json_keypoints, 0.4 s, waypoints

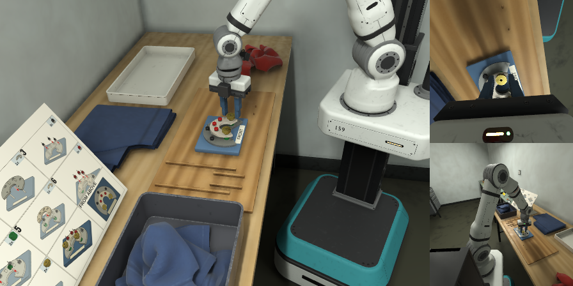R 332 -325 77, -1 1 -100, -8 100 1, 31. Base. Camera 1149 189 721, -64 -46 -62, -54 84 -6
{"arm": {"points": [332.7, -326.2, 196.6, 333.8, -350.8, 76.3, 329.5, -299.7, 76.8]}, "base": [0.0, 0.0, 0.000]}

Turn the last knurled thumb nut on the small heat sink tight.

{"arm": {"points": [335.0, -320.7, 243.5, 355.2, -360.5, 123.1, 312.3, -279.9, 123.8]}, "base": [0.0, 0.0, -0.001]}
